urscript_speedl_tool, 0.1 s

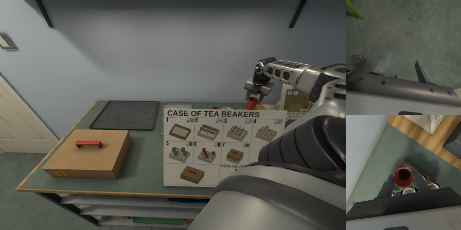R 447 377 592, 23 95 21, 68 0 -73, 50. L -728 360 -137, -19 91 -36, -89 0 46, 66. Base. Head -41 39. Camera 524, 0 64 77, 100 0 0

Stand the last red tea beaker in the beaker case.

speedl(in_tool([-0.020, -0.007, 0.081, 0.00, 0.00, 0.00]), a=5) # right
rq_move(147) # right
speedl(in_tool([0.000, 0.000, 0.000, 0.00, 0.00, 0.00]), a=5) # left
rq_move(102) # left
set_base([0.000, 0.000, 0.00])
set_head([0.00, 0.00])
